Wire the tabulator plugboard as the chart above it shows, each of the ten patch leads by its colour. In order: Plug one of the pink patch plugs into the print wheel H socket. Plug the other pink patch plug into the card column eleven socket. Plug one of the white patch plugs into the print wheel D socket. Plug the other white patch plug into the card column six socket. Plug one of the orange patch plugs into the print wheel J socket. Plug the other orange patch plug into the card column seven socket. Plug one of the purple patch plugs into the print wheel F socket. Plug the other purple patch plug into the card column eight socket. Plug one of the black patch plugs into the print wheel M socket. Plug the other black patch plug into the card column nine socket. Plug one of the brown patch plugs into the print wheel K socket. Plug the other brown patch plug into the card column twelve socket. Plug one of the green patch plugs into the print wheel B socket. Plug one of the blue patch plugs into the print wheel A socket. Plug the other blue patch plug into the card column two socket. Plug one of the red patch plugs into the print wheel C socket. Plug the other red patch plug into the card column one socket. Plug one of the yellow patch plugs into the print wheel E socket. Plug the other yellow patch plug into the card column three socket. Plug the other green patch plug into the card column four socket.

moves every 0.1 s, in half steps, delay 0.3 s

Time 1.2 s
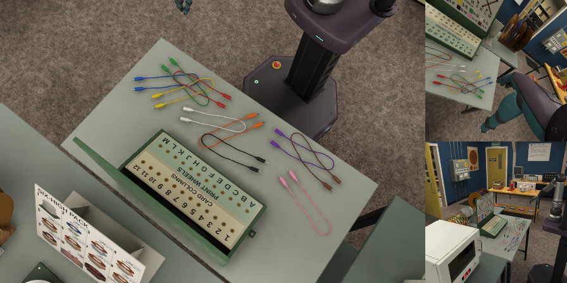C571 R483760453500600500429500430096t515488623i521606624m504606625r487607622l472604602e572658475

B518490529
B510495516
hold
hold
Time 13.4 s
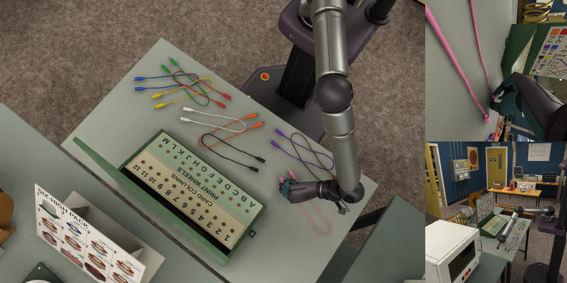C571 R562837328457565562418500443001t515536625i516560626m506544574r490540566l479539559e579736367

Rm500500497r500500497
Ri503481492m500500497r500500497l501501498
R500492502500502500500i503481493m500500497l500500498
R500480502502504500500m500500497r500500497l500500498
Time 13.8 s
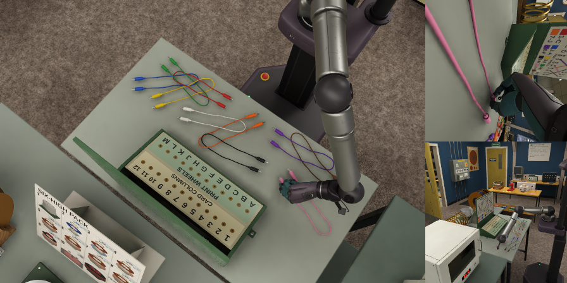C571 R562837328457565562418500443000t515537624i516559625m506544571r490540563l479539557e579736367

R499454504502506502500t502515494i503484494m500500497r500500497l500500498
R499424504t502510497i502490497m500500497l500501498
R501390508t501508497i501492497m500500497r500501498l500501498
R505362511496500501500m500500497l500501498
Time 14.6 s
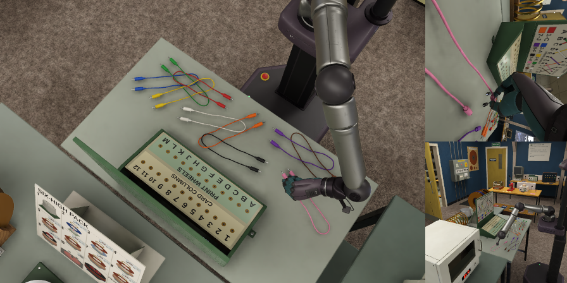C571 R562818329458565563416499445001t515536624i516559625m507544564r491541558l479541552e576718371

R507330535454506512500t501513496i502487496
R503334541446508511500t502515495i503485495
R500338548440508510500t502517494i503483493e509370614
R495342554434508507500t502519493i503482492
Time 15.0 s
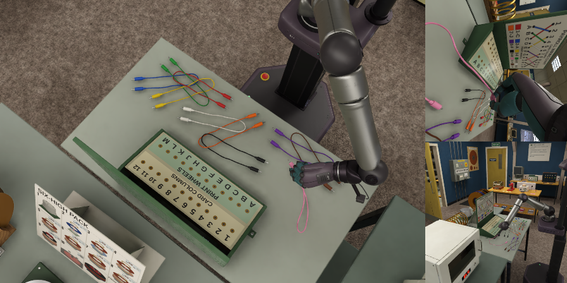C571 R564791332456573552416486448001t515536624i516559626m507545563r490542556l478542551e575695382

R494346558431506505500
R492350557429506503500t502517494i502484494
R493352555427504500500t502511497i502490497
R493352550426504496500t501509498i501493498
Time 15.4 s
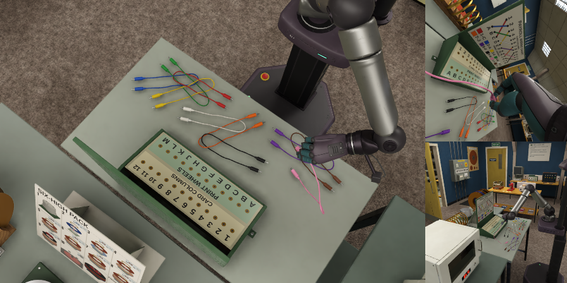C571 R564765339453584526415465461000t515536624i516558625m507545563r490543556l478542551e576673403

R493352539422504492500
R494352527421502487500i501492497
R493362505422502483500
R491378475420500479500
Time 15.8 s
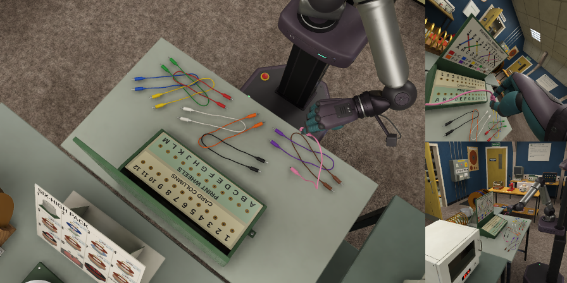C571 R563740345454588490414453480001t515536625i516559625m507545563r490543556l478542551e579660430

R486412436421500475500
R481456399425498472500
R475512386433498471500t502510496i501491497
R467568397441496472500t503512496i502489497
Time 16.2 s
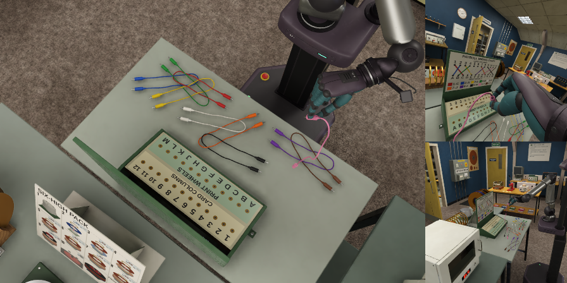C571 R562718343462579452410457502001t514536625i516559625m507545563r490543556l478542551e583657448

R457612430453496477500t503514495i502487496
R443638472466496483500t503515495i503485495
R424642508479498489500t503517494i503484494
R407636534t503519493i503482493
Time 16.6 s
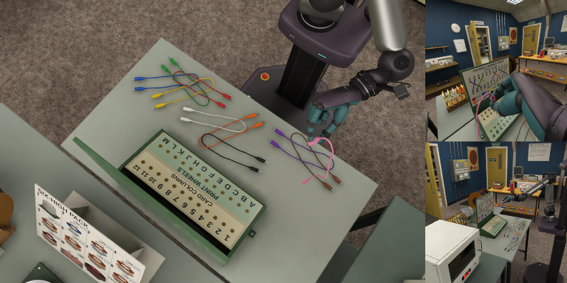C571 R558720324473561425404475514001t515536624i516559625m507545563r490543556l478542551e578659436

R393626546
R384620551t502513496i501488496
R380614552t502510496i501490496
R378612552t502509497i501491497
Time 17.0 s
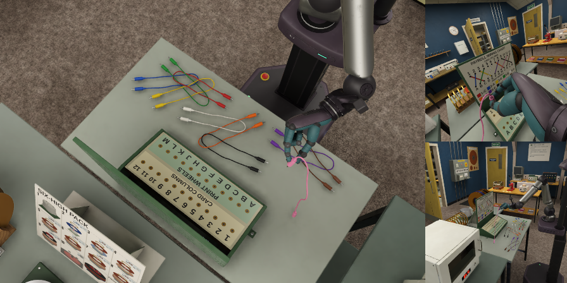C571 R546742324478553418403482515000t515537624i517558625m507545563r490543556l478542551e573662426

R378610554
R378610554
R378610554t502508498i501492498
R378610552
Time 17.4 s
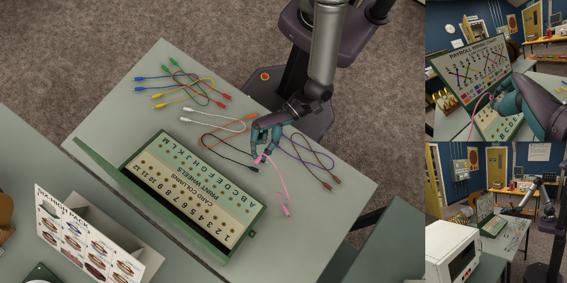C571 R526761332478553418403483515000t515537624i516558625m507545563r490543556l478542551e562668417

R380612550t501509497i501491497
R383616547t501508498i501492497
R390620538
R404626521t502510497i502490497
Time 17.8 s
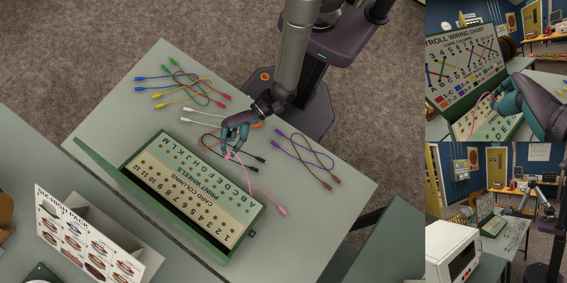C571 R506780340478553418403483515000t515536624i516559626m507545563r490543556l478542551e546679409

R427620506t502512496i502488496
R450610495t502514495i502487495
R469586492t502516494i502485494
R481560491t502517493i503483493
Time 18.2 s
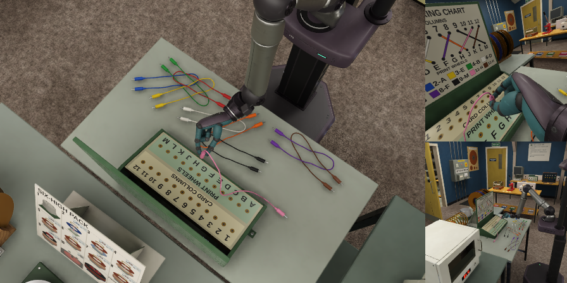C571 R488800345478553418403483515000t515536624i516558625m507545563r490543556l478542551e530697404

R491536495t502511496i502488496
Rt501507498i501492498
R500506500
hold
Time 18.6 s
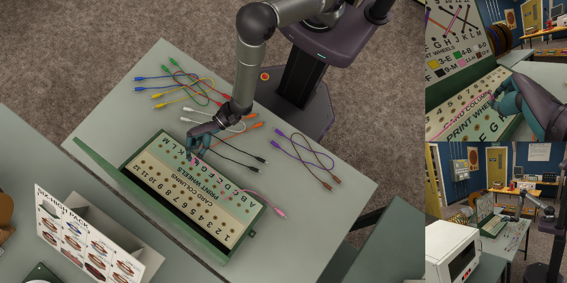C571 R483814344478553418403483515000t515537624i516558625m507545563r490543556l478542551e525709400

hold
hold
hold
hold
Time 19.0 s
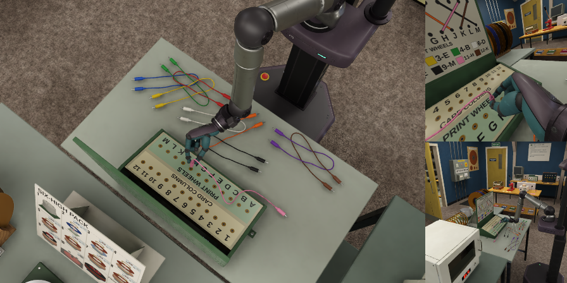C571 R482815343478553418403483515000t515536624i516558626m507545563r490543556l478542551e525710400

hold
hold
hold
hold
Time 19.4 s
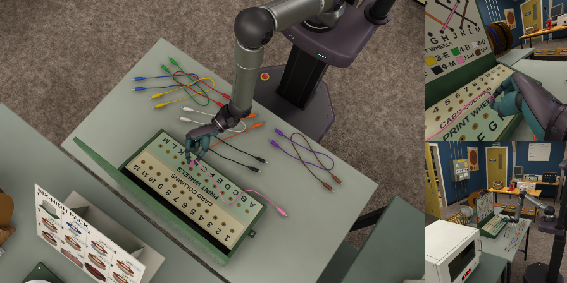C571 R482815343478553418403483515000t515536624i516558626m507545563r490543556l478542551e525710400

hold
R500504500
R500510498
R500512498
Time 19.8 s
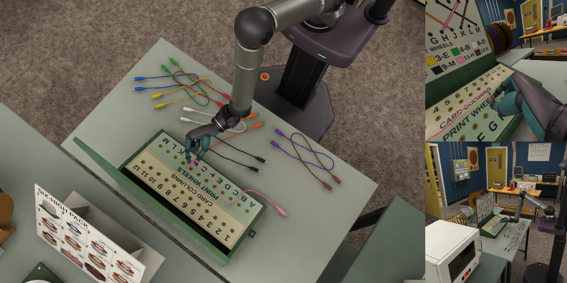C571 R482815343478553418403483515000t515536624i516558626m507545563r490543556l478542551e525710400

R500512500
R500512502
R500512502
hold
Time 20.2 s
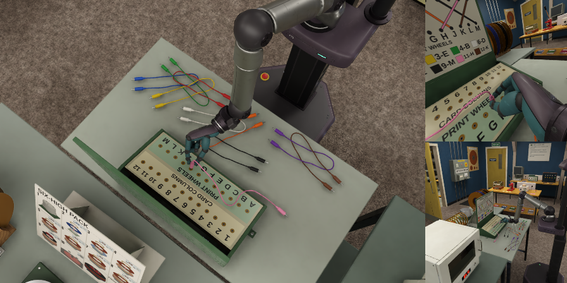C571 R482817343478553418403483515000t515536624i516558626m507545563r490543556l478542551e525711399

R500504502
Rt501509497i502491496
R500502502t501511497i502489496
Rt500513496i502487495
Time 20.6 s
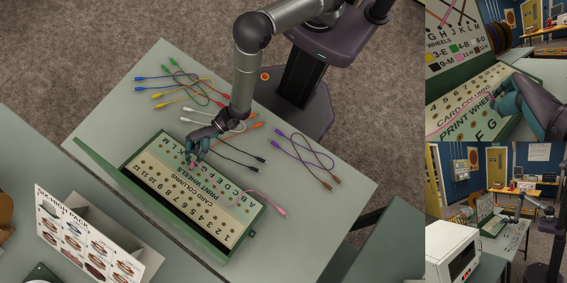C571 R482818343478553418403483515000t516536624i516558626m507545563r490543556l478542551e524713399

Rt500515495i502486495
Rt501516494i503484494
Rt501518493i503482493
Rt501519493i503480492
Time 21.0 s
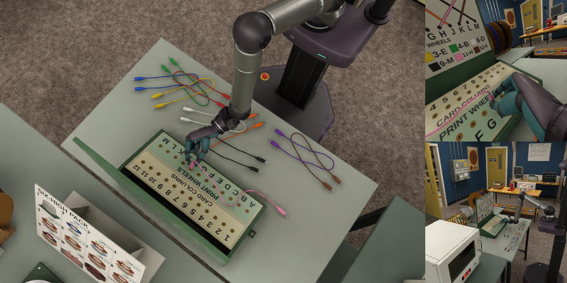C571 R482819343478553418403483515000t516537624i516558625m507545563r490543556l478542551e524713399

R500502500t501520492i503479491
R499506496t501521492
R499510494501502504500t501522491i502479490
R501514496501504510500t503513494i495491495
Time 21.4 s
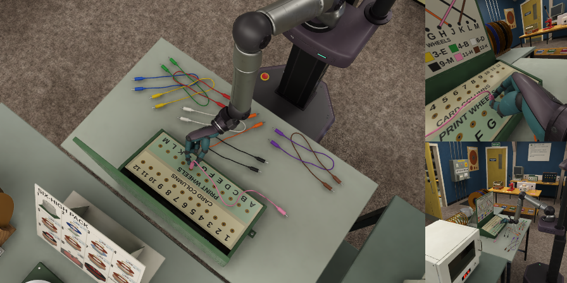C571 R482819343478553418403483515000t516538624i518557625m507545563r490543556l478542551e524713399

R502518498502504514500t502490505i493511505m500498508r500498507l501498506
R502518498502504514500t504490506i496509506m500498512r500497510l501497509
Rt506492505
Rt507494503i499504502r500500504
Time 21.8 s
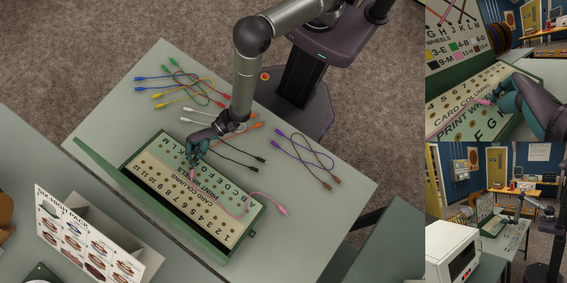C571 R482821342475552419404479516000t509551619i519546621m507544564r490542558l478541552e525717397

Rt508504499i501495497m500501499r500501499l500501499
Ri501496498m500500497r500500497l501500497
Rt507498501i500503501m500500497r500500497l501500497
Rm500500497r500500497l500500497
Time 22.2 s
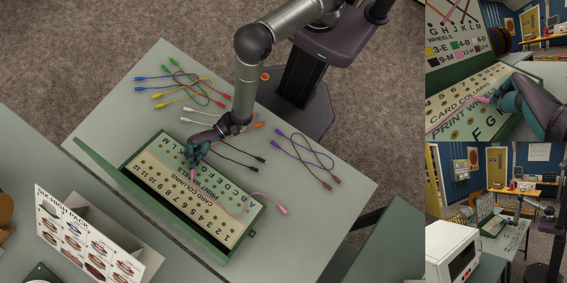C571 R482823341472552419405475517000t508548621i518546623m507543574r490540566l479539559e525719395

Rt506497502m500500497r500500497
Rt506497501i501503501m500500497
Rt505495501i500505502m500500499r500501500
Rt505488502i500512503m500500502r500500502l500500502
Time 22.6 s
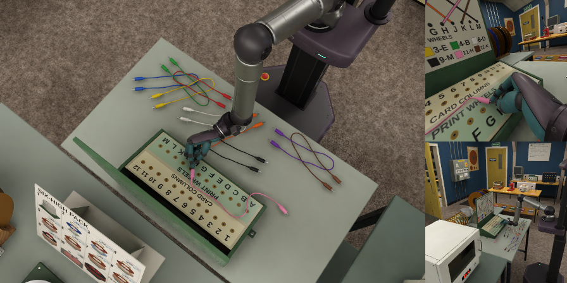C571 R482823341472552419405475517000t508548621i518546623m507544570r490540562l479539556e525719395

Rt504481503i498518503m500500505r500500504l500500503
Rt504480503i499520503m500500505r500500505
Ri499512501r500500502l500500502
Rt501495500i499504500r500500502l500500502
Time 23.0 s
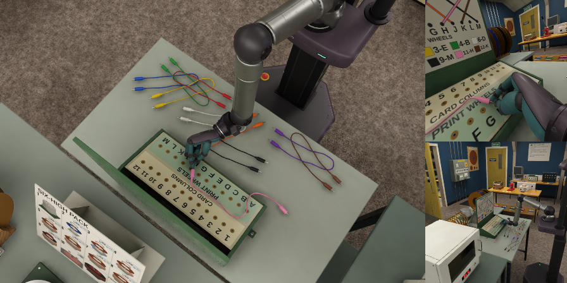C571 R482823341472552419405475517000t511540622i519554625m507543571r490540563l479539557e525719395

hold
Rt501500501i498500500
Rt501500501
Ri499499500
